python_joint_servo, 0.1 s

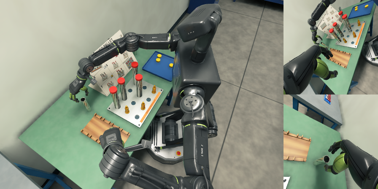R joints 90 0 -94 44 92 -51 2, 649 77 174, 0 -1 -100, 74 68 -1, 48, tips 15 15 124, 24 79 126, 6 79 125, -10 40 66, -21 39 60. L joints 63 88 -33 102 123 -92 -42, 353 388 336, 0 0 -100, -42 91 -1, 52, tips 15 -14 124, 24 -80 125, 6 -80 125, -10 -40 66, -22 -39 59. Torso joints 445. Base. Camera 242 568 977, 4 -55 -83, -100 -7 0
right.servo_j([1.578, -0.006, -1.644, 0.773, 1.598, -0.884, 0.043])
right.gripper.move(0.048)
right.move_thumb(0.015, 0.015, 0.124)
right.move_index(0.024, 0.079, 0.126)
right.move_middle(0.006, 0.079, 0.125)
right.move_ring(-0.010, 0.040, 0.066)
right.move_little(-0.021, 0.039, 0.060)
left.servo_j([1.098, 1.534, -0.579, 1.789, 2.150, -1.613, -0.730])
left.gripper.move(0.052)
left.move_thumb(0.015, -0.014, 0.124)
left.move_index(0.024, -0.080, 0.125)
left.move_middle(0.006, -0.080, 0.125)
left.move_ring(-0.010, -0.040, 0.066)
left.move_little(-0.022, -0.039, 0.059)
torso.move(0.445)
base.move(0.000, 0.000, 0.000)

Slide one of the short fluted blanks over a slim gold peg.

right.servo_j([1.576, -0.002, -1.648, 0.783, 1.589, -0.875, 0.054])
right.gripper.move(0.049)
right.move_index(0.024, 0.079, 0.125)
right.move_middle(0.006, 0.079, 0.126)
left.servo_j([1.097, 1.536, -0.580, 1.788, 2.152, -1.612, -0.733])
left.move_thumb(0.015, -0.013, 0.124)
left.move_index(0.023, -0.080, 0.125)
left.move_middle(0.007, -0.081, 0.126)
left.move_little(-0.021, -0.039, 0.059)
